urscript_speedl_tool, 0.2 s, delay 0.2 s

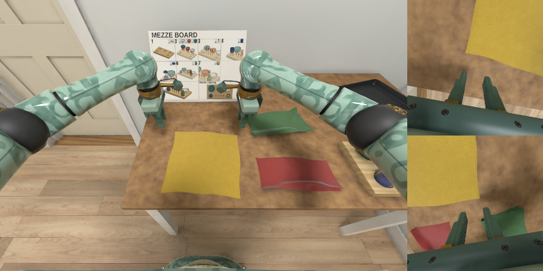R 139 445 420, 0 100 -1, -2 1 100, 31. L -151 442 419, 7 100 0, 0 0 -100, 31. Base. Head 0 52. Camera 544, 0 78 62, 100 0 0

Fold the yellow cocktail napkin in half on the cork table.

speedl(in_tool([0.014, -0.058, 0.024, 0.00, 0.00, 0.09]), a=5) # right
rq_move(80) # right
speedl(in_tool([0.023, 0.055, 0.030, -0.01, -0.04, 0.09]), a=5) # left
rq_move(78) # left
set_base([0.000, 0.000, 0.00])
set_head([0.00, 0.00])
